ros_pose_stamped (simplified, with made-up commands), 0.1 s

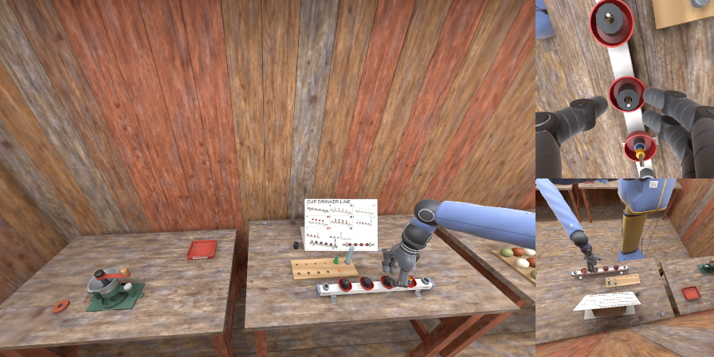R 475 -669 121, 0 2 -100, 90 -44 -1, 41, tips 0 -32 176, 15 31 177, -15 33 179. Base. Camera 142 -33 887, 85 -20 -50, -23 -97 -1
pose: {position: {x: 0.4755, y: -0.6690, z: 0.1209}, orientation: {x: -0.849, y: -0.528, z: -0.006, w: 0.008}}
gripper: {position: 0.0410}
thumb: {thumb_x: 0.0000, thumb_y: -0.0317, thumb_z: 0.1761}
index: {index_x: 0.0152, index_y: 0.0306, index_z: 0.1773}
middle: {middle_x: -0.0152, middle_y: 0.0328, middle_z: 0.1786}
base: {forward: 0.0000, left: 0.0000, turn_left: 0.000}

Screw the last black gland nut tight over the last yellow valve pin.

pose: {position: {x: 0.4850, y: -0.6563, z: 0.1487}, orientation: {x: -0.802, y: -0.597, z: -0.003, w: 0.008}}
gripper: {position: 0.0469}
thumb: {thumb_x: 0.0000, thumb_y: -0.0347, thumb_z: 0.1766}
index: {index_x: 0.0152, index_y: 0.0342, index_z: 0.1778}
middle: {middle_x: -0.0152, middle_y: 0.0342, middle_z: 0.1785}
base: {forward: 0.0000, left: 0.0001, turn_left: 0.001}
